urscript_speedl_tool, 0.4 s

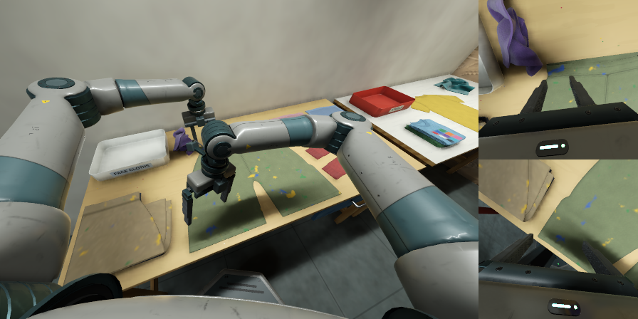R -102 487 225, -22 96 -18, 69 28 66, 128. L -170 524 583, 0 100 0, 93 0 36, 58. Base. Head 5 48. Camera 1402, 0 75 67, 100 0 0

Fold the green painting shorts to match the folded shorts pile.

speedl(in_tool([-0.001, -0.061, 0.042, -0.29, -0.01, 0.40]), a=5) # right
rq_move(0) # right
speedl(in_tool([0.000, 0.000, 0.000, 0.00, 0.00, 0.00]), a=5) # left
rq_move(140) # left
set_base([0.000, 0.000, 0.000])
set_head([0.00, 0.00])
